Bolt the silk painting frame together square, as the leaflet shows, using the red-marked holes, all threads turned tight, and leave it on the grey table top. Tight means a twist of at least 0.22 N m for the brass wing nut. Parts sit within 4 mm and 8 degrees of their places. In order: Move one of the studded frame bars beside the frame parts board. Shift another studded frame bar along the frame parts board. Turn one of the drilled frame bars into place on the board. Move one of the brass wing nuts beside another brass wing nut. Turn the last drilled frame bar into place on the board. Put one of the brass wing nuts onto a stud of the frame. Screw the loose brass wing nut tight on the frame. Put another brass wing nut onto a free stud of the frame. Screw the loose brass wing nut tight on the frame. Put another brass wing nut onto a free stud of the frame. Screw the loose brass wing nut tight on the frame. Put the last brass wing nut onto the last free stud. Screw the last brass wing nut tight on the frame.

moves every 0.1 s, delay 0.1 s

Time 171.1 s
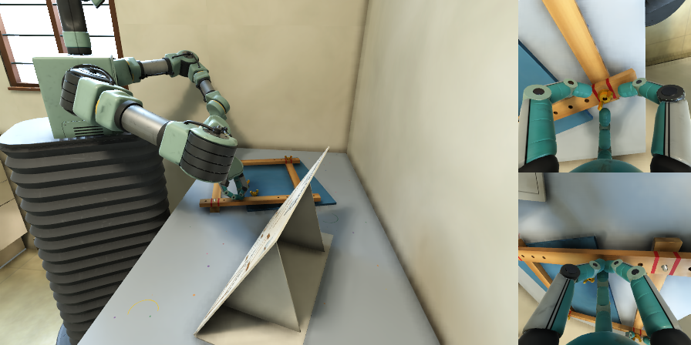C524 R486614458528595513417517554000t500494646i502504645m493501646e475550381 L460618542500600500402500482041t500529633i525486632m476486632e421520586

L498499500500436500500
L498499500500428500500
L498499500500426500500
L498498500500425500500
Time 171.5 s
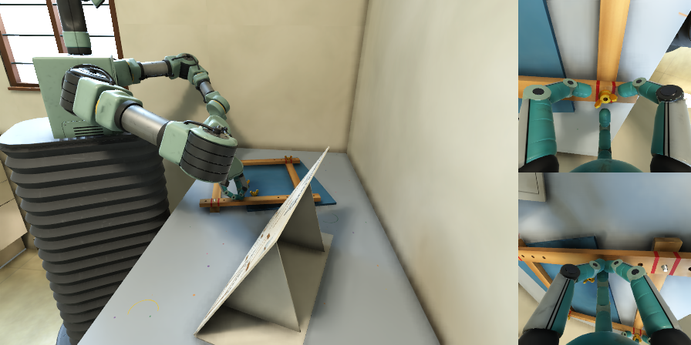C524 R486614458528595513417517554000t500494646i502504645m493501646e475550381 L460618542500600500429500429042t500529633i525486633m475486632e420523588

L498499500500425500500
L498498499500425499500
L498499499500425500500
L498499499500425500500
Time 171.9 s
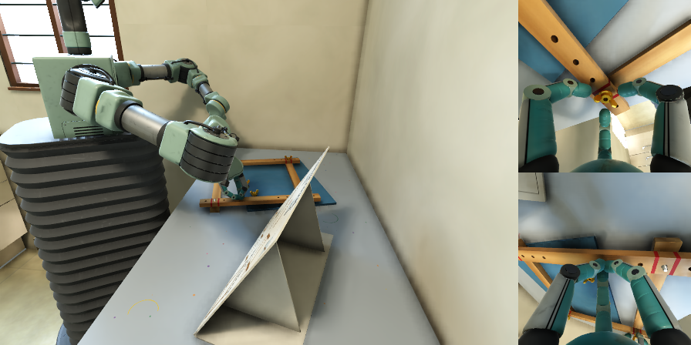C524 R486614458528595513417517554000t500494646i502504645m493501646e475550381 L459618542500600500507500400042t500529633i525486633m475486632e418529590

L499499499500425500500
L499499499501425500500
L499498499501425500500
L499499499500424500500
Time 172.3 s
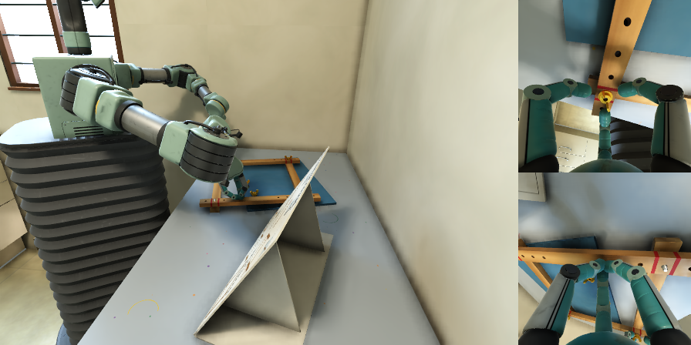C524 R486614458528595513417517554000t500494646i502504645m493501646e475550381 L459618542500600500586500449042t500529633i525486633m475486632e415536592

L499499499500424500500
L499499499500425500500
L500498499500425500500
L500499499500425500500
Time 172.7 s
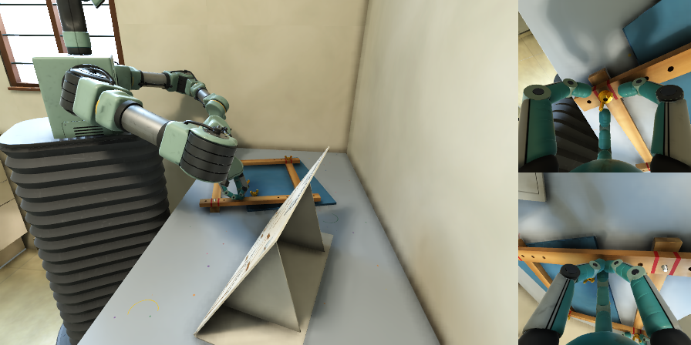C524 R486614458528595513417517554000t500494646i502504645m493501646e475550381 L459618541500600500598500522042t500529633i525486633m475486632e414541592

L500499499500425500500
L500499499500425500500
L500498500500425500500
L500499500500425500500
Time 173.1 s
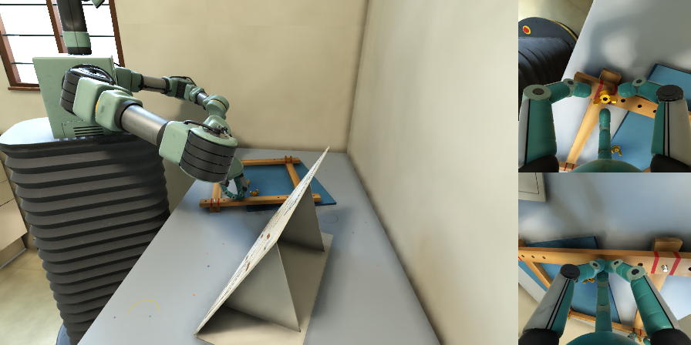C524 R486614458528595513417517554000t500494646i502504645m493501646e475550381 L460618541500600500548500588042t500529633i525486633m475486632e412549592

L499499500500424500500
L499499500500428500500
L499499500500448500500
hold
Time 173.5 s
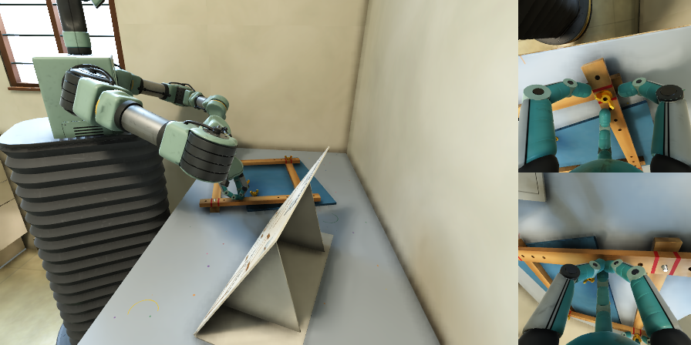C524 R486614458528595513417517554000t500494646i502504645m493501646e475550381 L460617541500600500465501594042t500529633i525486633m475486632e410556591

L500499500
hold
hold
hold
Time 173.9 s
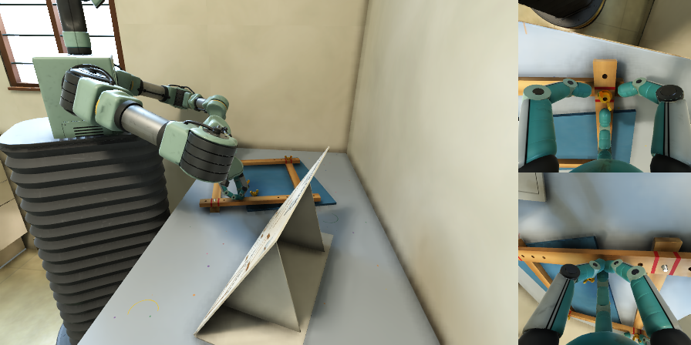C524 R486614458528595513417517554000t500494646i502504645m493501646e475550381 L460617541500600500443500582042t500529633i525486633m475486632e410558591

Lt500494499i496502500m504502500
hold
Li496502500m504502500
Lt500497500i496503500m504502500
Li496503500m504502500
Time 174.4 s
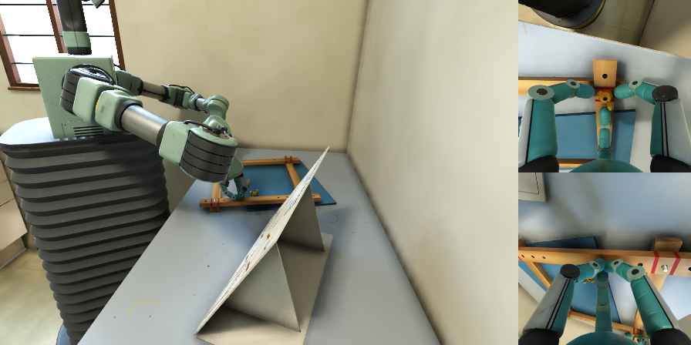C524 R486614458528595513417517554000t500494646i502504645m493501646e475550381 L460617541500600500443500582033t500524632i522487633m478488632e410558591

Lt500498500i496503500m504502500
Lt500497500i496502500m504502500
Lt500497500i495502500m504502500
Lt500496500i495502500m504502500
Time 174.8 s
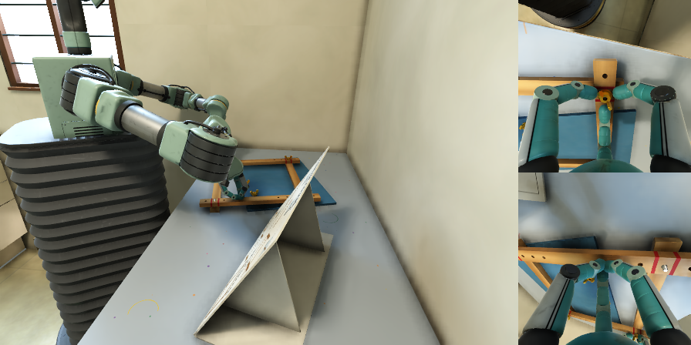C524 R486614458528595513417517554000t500494646i502504645m493501646e475550381 L460617541500600500443500582025t500521632i517490633m482490632e410558591

Lt500496500i496502500m504502500
Lt500496500i496503500m504502500
Lt500496500i496503500m504502500
Lt500501500i495503499m504503500
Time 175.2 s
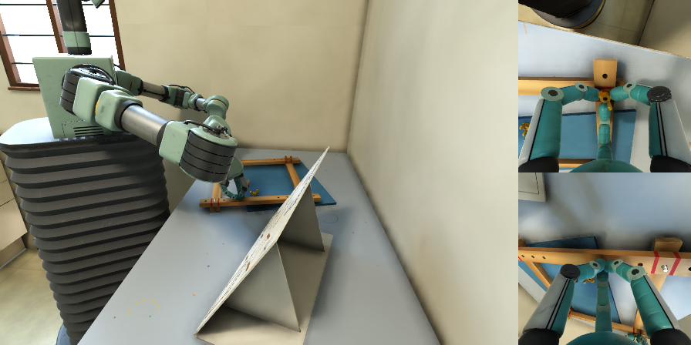C524 R486614458528595513417517554000t500494646i502504645m493501646e475550381 L460617541500600500443500582015t500517633i513492633m487492632e410558591

Lt500499499i498502498m501501499
Lt500496497i494504495m505503496
Lt500493496i491505493m508504494
L499499500500512500500
L499499500500535500500
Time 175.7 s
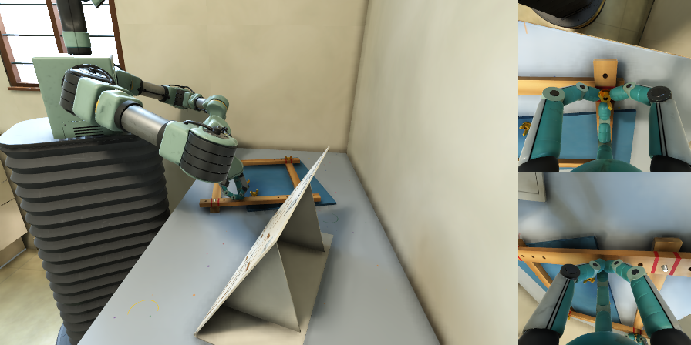C524 R486614458528595513417517554000t500494646i502504645m493501646e475550381 L460617541500600500444500583014t500517633i512493634m488493633e410558591

L499499500500557500500t500495497i493505494m507504495
L499499500500569500500
L499499501500573500500
L499499501500575500500t500494497i492505494
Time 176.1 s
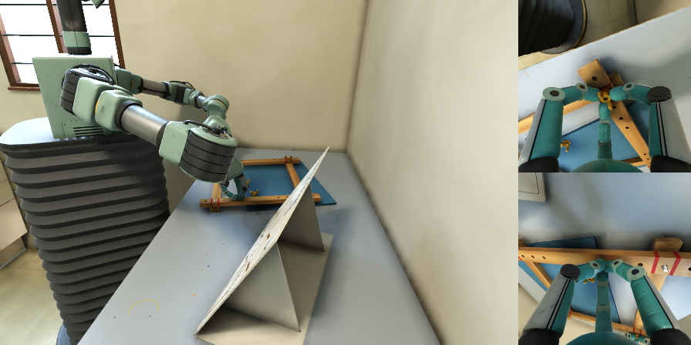C524 R486614458528595513417517554000t500494646i502504645m493501646e475550381 L460617541500600500501500600014t500517633i512492633m487493633e411554591

L499499501500575500500t500494496i491506493m509505494
L499499501500575500500t500493496m510505493
L499499501500575500500
L499499500500575500500
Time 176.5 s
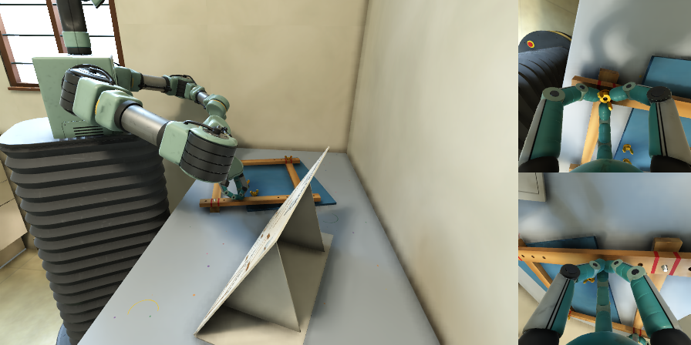C524 R486614458528595513417517554000t500494646i502504645m493501646e475550381 L460617541500600500576500565014t500517633i512492633m487493633e413546592

L499499500500575500500i491507492
L499499500500576500500
L499499500500576500500
L499499500500576500500
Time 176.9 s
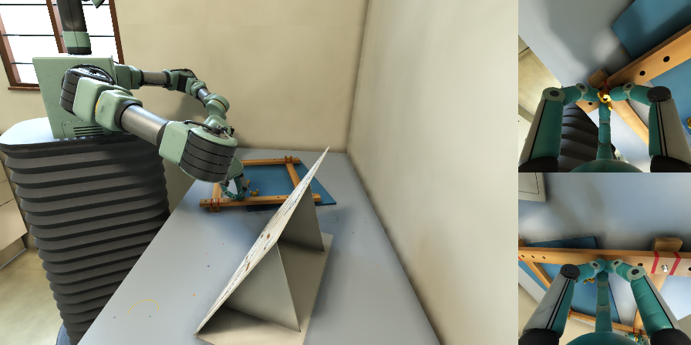C524 R486614458528595513417517554000t500494646i502504645m493501646e475550381 L460617541500600500599500485014t500517633i512492633m487493633e415539592

L499499500500575500500
L499499500500575500500
L499499500500575500500
L499499500500575500500
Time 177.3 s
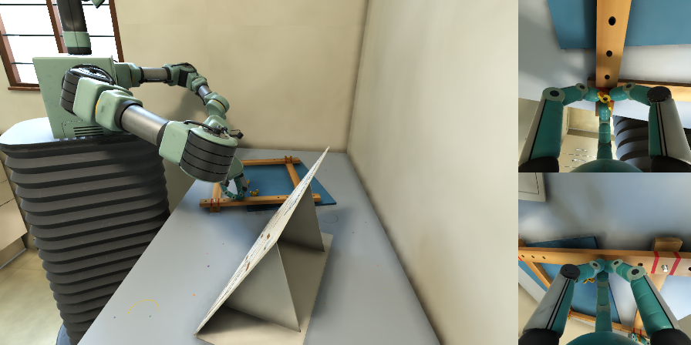C524 R486614458528595513417517554000t500494646i502504645m493501646e475550381 L460617542500600500553500415014t500517633i512492633m487493633e417533591

L499499500500575500500
L500499500500575500500
L500499500500576500500
L500499500500576500500
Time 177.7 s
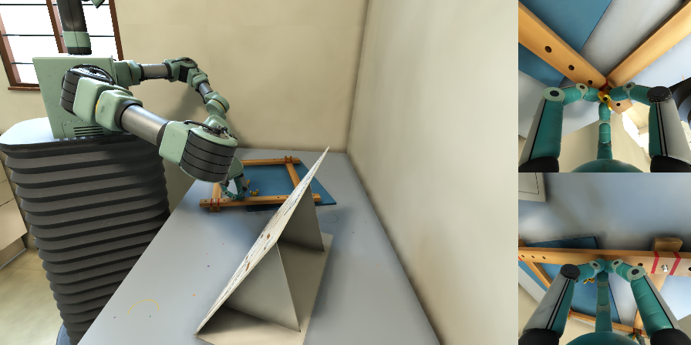C524 R486614458528595513417517554000t500494646i502504645m493501646e475550381 L460617542500600500471500404014t500517633i512492633m487493633e418527589

L499499500500575500500
L499499500500575500500
L499499500500562500500
L499499500501540500500
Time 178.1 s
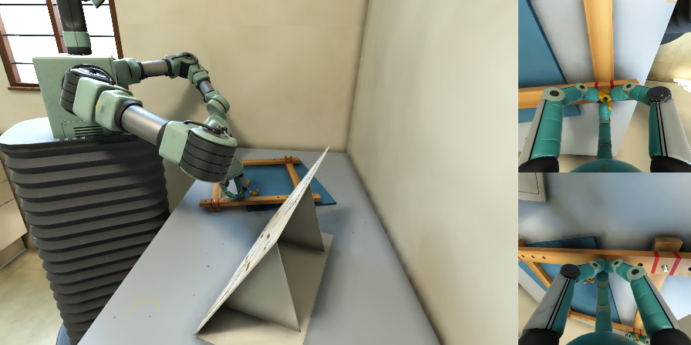C524 R486614458528595513417517554000t500494646i502504645m493501646e475550381 L460617542500600500409500459014t500517633i512492633m487493633e420522587

Lt500495497i492507494m509504494
L499499500i494506495m508503495
hold
hold
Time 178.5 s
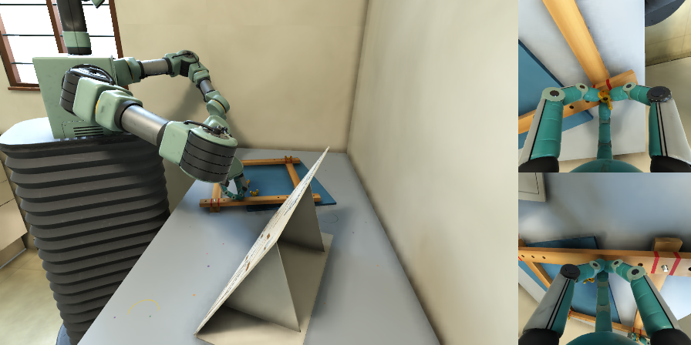C524 R486614458528595513417517554000t500494646i502504645m493501646e475550381 L460618541500600500401500483014t500517633i512492633m487493633e421520586

Lt500497498i495504496m506502496
Lt500499500i498502499m502501499
Lt500501500i501500500m499500500
Lt500502500i502499500m498499500
Lt500504500i503498500m496498500
Lt500505500i504498500m495497500
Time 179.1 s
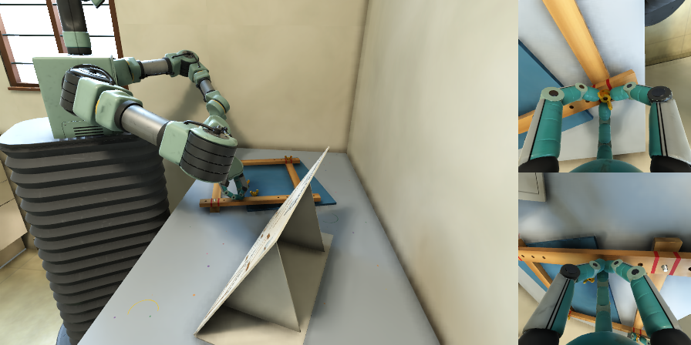C524 R486614458528595513417517554000t500494646i502504645m493501646e475550381 L460618542500600500401500483018t500519633i513491633m486492633e421520586

Lt500511500i512493499m489494500
Li511494499
Lt500506500m493496500
Li504499500
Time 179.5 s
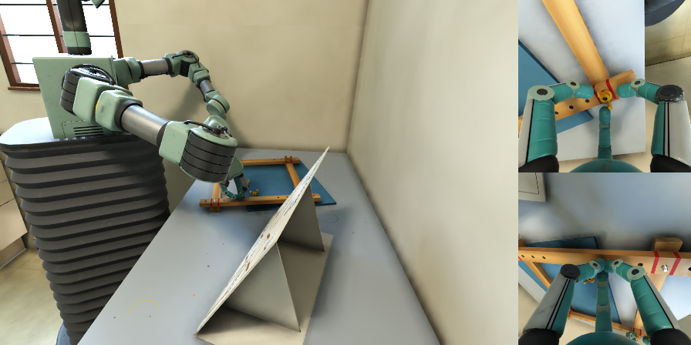C524 R486614458528595513417517554000t500494646i502504645m493501646e475550381 L460618542500600500401500483039t500528633i523486633m477487633e421520586

L499499500500496500500i501500500
L499499500500476500500
L499499500500452500500
L499499500500434499500
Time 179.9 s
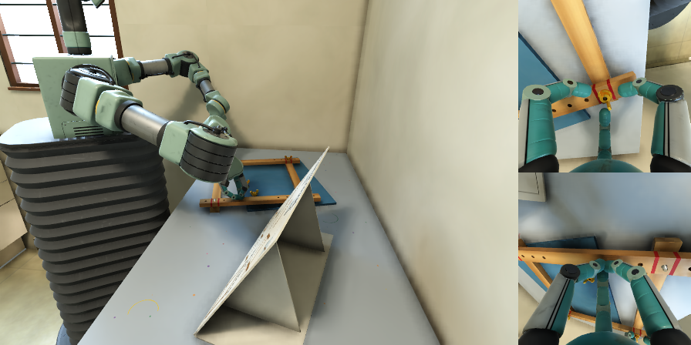C524 R486614458528595513417517554000t500494646i502504645m493501646e475550381 L460618542500600500405500470042t500529633i525485633m475486633e421520586

L499499501500427499500
L498499500500424499500
L498499501500423500500
L498499500499423500500
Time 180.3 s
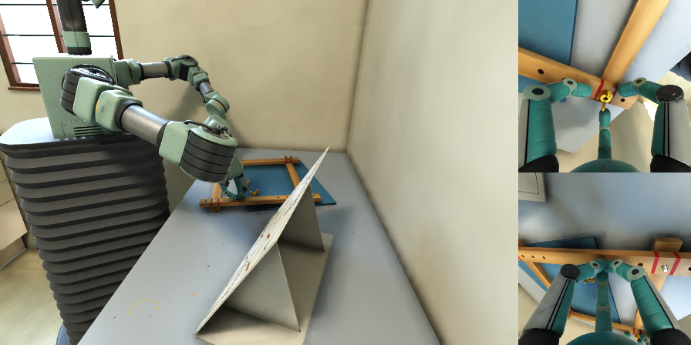C524 R486614458528595513417517554000t500494646i502504645m493501646e475550381 L460618542500600500457500410042t500529633i525485633m475486633e419525588

L499499500500423500500
L499499500500423499500
L498499500500423500500
L498499499500423500500
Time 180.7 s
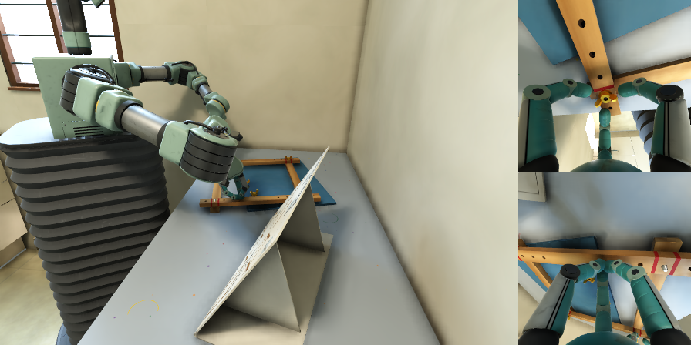C524 R486614458528595513417517554000t500494646i502504645m493501646e475550381 L459617542500600500552500415042t500529633i525485633m475486633e417532591

L498499499500423500500
L499499499500423500500
L499499499500423500500
L499499499500423500500
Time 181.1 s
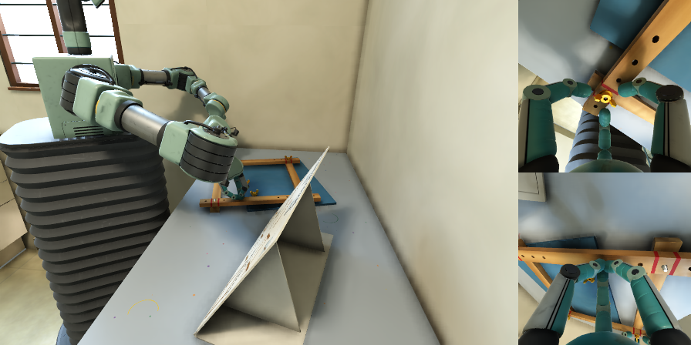C524 R486614458528595513417517554000t500494646i502504645m493501646e475550381 L459617542500600500597500475042t500529633i525485633m475486633e415537592

L499499499501423500500
L500499499501423500500
L500499499500423500500
L500499499500423500500
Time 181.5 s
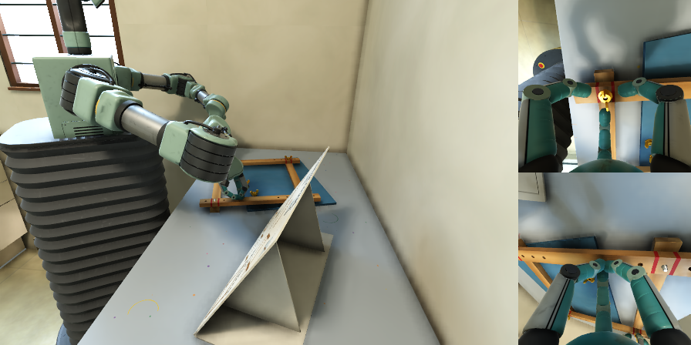C524 R486614458528595513417517554000t500494646i502504645m493501646e475550381 L459617541500600500581500559042t500529633i525485633m475486633e413544592

L500500500500423500500
L500500500500423500500
L500499500500423500500
L500499500500423500500
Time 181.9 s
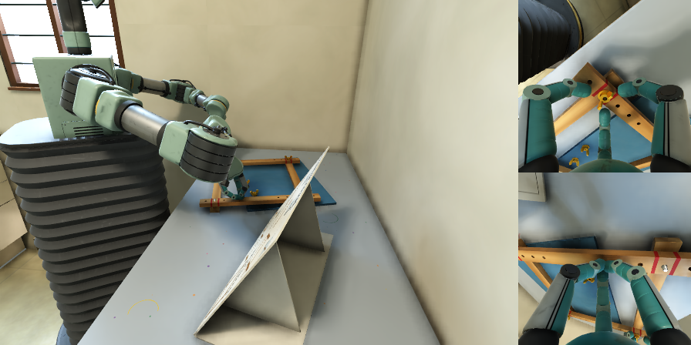C524 R486614458528595513417517554000t500494646i502504645m493501646e475550381 L460618541500600500507500600042t500529633i525485633m475486633e411552592

L500499500500427500500
L500499500500448500500
L499499500501471500500
hold
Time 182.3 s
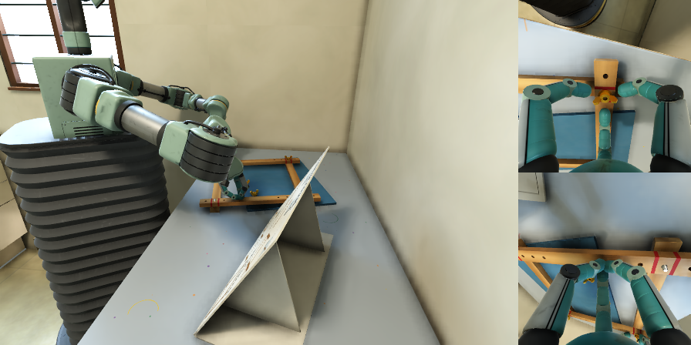C524 R486614458528595513417517554000t500494646i502504645m493501646e475550381 L460618541500600499438500578042t500529633i525485633m475486633e409559590

hold
hold
hold
Lt500494500i496502500m505502500
hold
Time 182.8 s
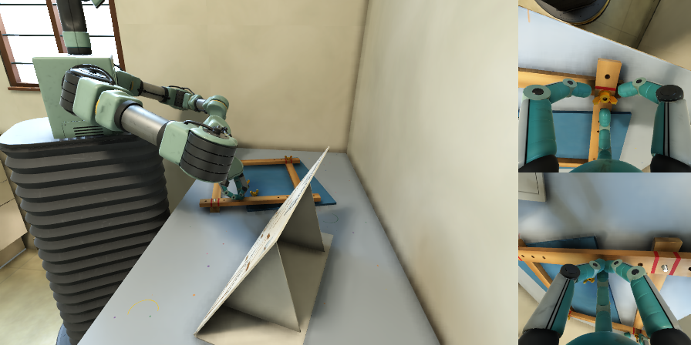C524 R486614458528595513417517554000t500494646i502504645m493501646e475550381 L460618541500600500433500575042t500529633i525485633m475486633e410560590

Li496502500m505502500
Lt500497500i496503500m505503500
Lt500497500i496503500m504503500
Li496503500m504503500
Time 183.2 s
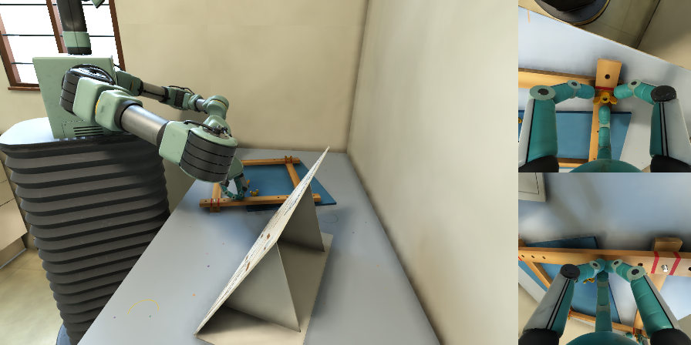C524 R486614458528595513417517554000t500494646i502504645m493501646e475550381 L460618541500600500433500575029t500523633i520488633m481489633e410560590

Lt500497500i496502500m505503500
Lt500496500i496502500m505503500
Lt500496500i496502500m505503500
Lt500496500i496502500m505503500
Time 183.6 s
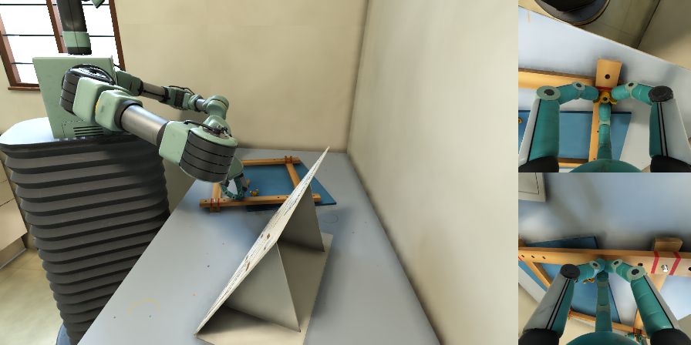C524 R486614458528595513417517554000t500494646i502504645m493501646e475550381 L460618541500600500433500575019t500519633i516491633m486492633e410560590

Lt500501499i495502500m501500499
Lt500498498i498501498m503502497
Lt500496496i495503495m507504494
Lt500493496i492504494m510506493
L499499500500513500500i492504494m510506493
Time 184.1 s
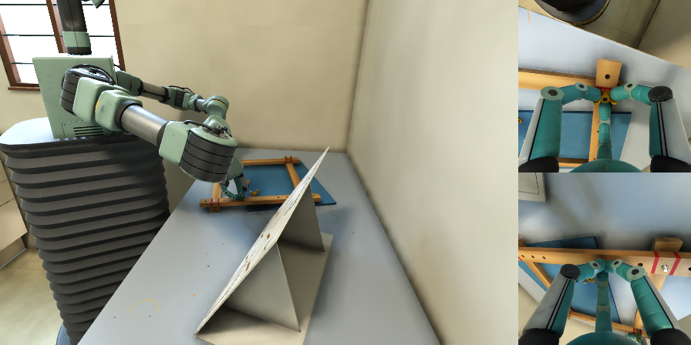C524 R486614458528595513417517554000t500494646i502504645m493501646e475550381 L460618541500600500433500575016t500518632i513493632m487493633e410560590

R498502499 L499498500500536500500
L499498500500558500500
L499498500500571500500
L499498500500575500500
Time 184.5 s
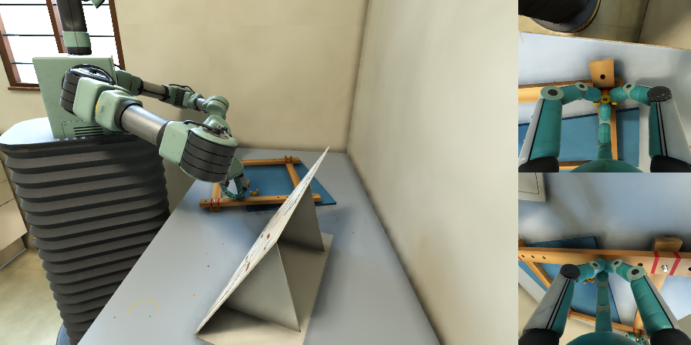C524 R486614458528595513417517554000t500494646i502504645m492501646e475550381 L460618541500600500460500592014t500516632i512494631m487493633e410557591

L499498500500577500500
L499498500500577501500
L498499500500577501500
L498499500500577501500
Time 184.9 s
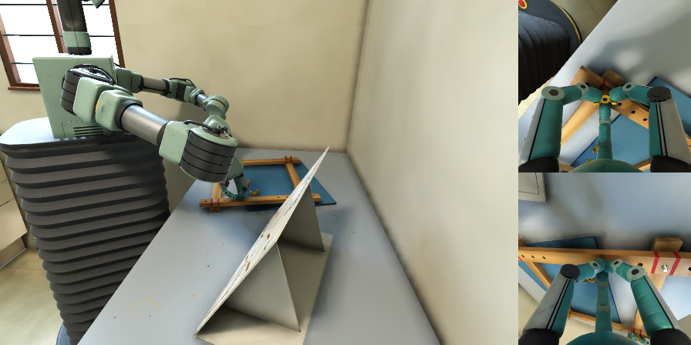C524 R485614458528595513417517554000t500494646i502504645m492500646e475550381 L460618541500600500554500584014t500516632i512494631m487493633e413547592

L498498500500577500500
L499498500500577500500
L499498500500577500500
L499499500500577500500
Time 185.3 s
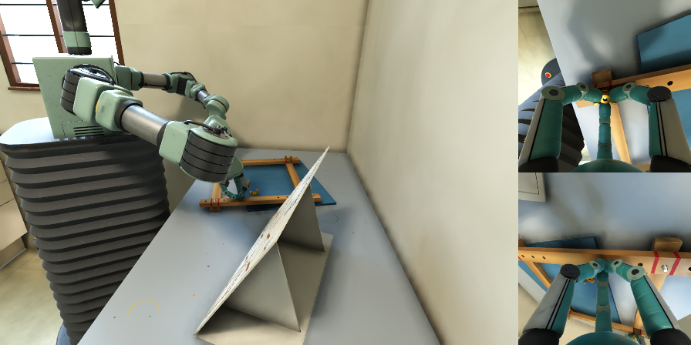C524 R485614458528595513417517554000t500494646i502504645m492500646e475550381 L459618541500600500597500524014t500516632i512494631m487493633e414542592

L499499500500577500500
L499499500500577500500
L499498501500577500500
L499498501500577500500
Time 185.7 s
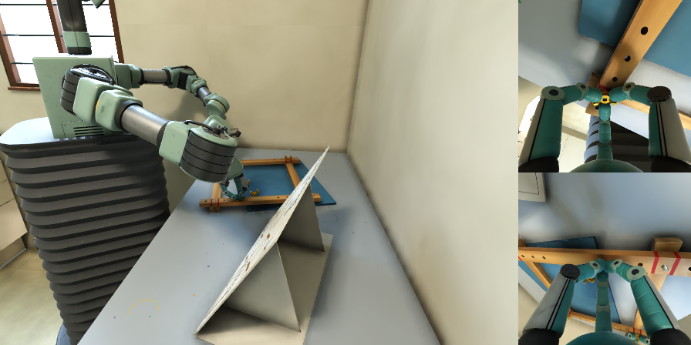C524 R485614458528595513417517554000t500494646i502504645m492500646e475550381 L459618541500600500580500440014t500516631i512494631m487493633e416535591

L500498501500577499500
L500498500500577499500
L500499500500577499500
L499499500500577500500
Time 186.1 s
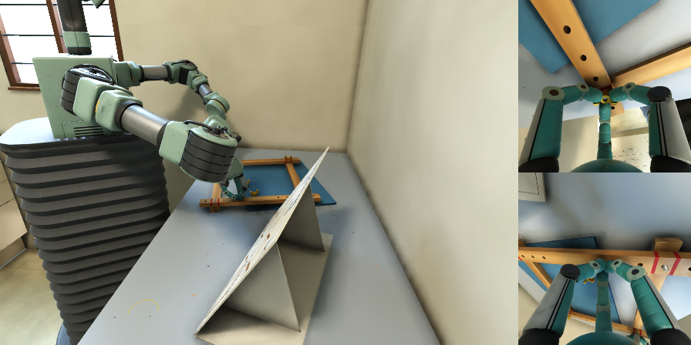C524 R485614458528595513417517554000t500494646i502504645m492501646e475550381 L460618542500600500505500400014t500516632i512494631m487493633e418529590

L500498501500577500500
L500499500500577500500
L500499500500577500500
L499498500500564500500
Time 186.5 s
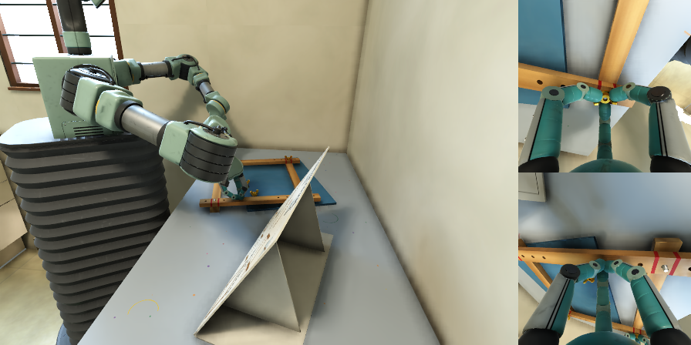C524 R485614458528595513417517554000t500494646i502504645m492501646e475550381 L460618541500600500420500440014t500516632i512495631m487493633e421522587

L499498501500541500500
hold
hold
hold
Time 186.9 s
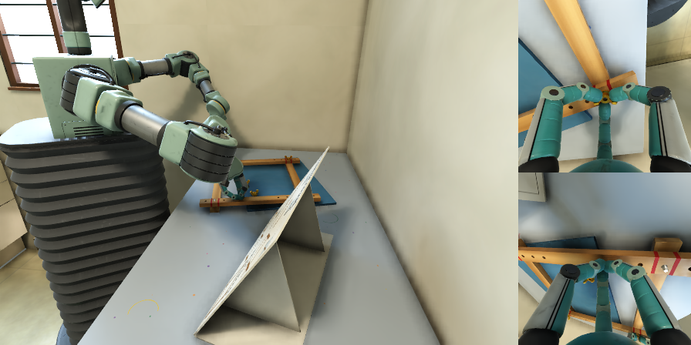C524 R485614458528595513417517554000t500494646i502504645m492501646e475550381 L460618541500600500401500483014t500516632i512495631m487493633e421520586

hold
Lt500496498i495501497m508504495
Lt500499499i498501499m503502498
Lt500501500i501500500m499500500
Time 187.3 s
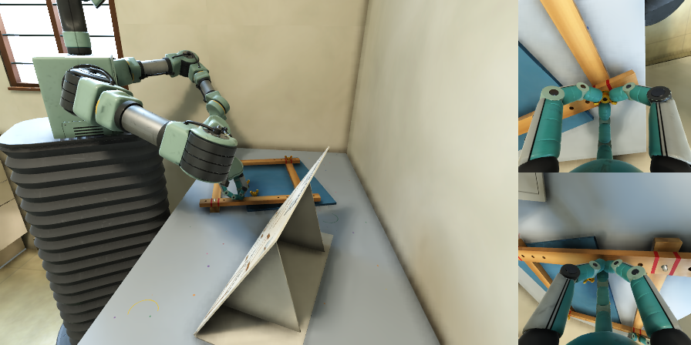C524 R485614458528595513417517554000t500494646i502504645m492501646e475550381 L460618541500600500401500484015t500517632i513495631m487493633e421520586

Lt500502500i502499500m498499500
Lt500504500i503498500m497498500
Lt500505500i504497500m496497500
Lt500513502i511492501m489494500
L499499500t500514502i512491501
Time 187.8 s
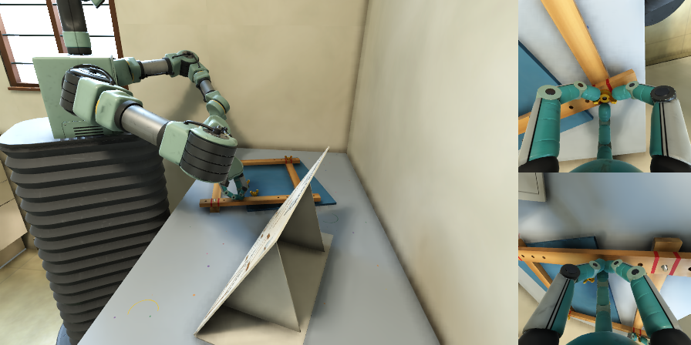C524 R485614458528595513417517554000t500494646i502504645m492500646e475550381 L460618542500600500401500483023t500521632i516493631m484490633e421520586

Lt500507501i508494501
Lt500500499
L499499499500496500500
L499499500500476500500
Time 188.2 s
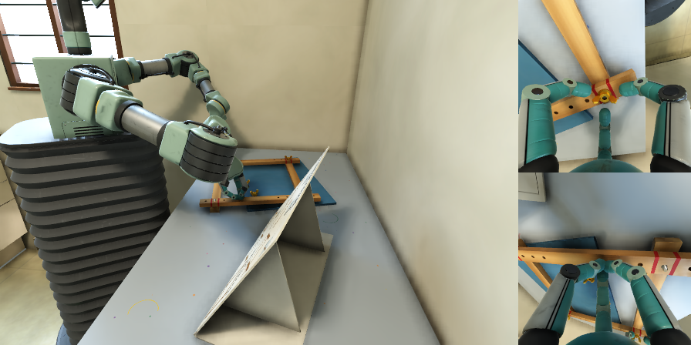C524 R485614458528595513417517554000t500494646i502504645m492500646e475550381 L460618542500600500401500483043t500530633i526486632m475486633e421520586

L499499500500453500500
L499499500500435500500
L498499500500427500500
L498499500500425499500
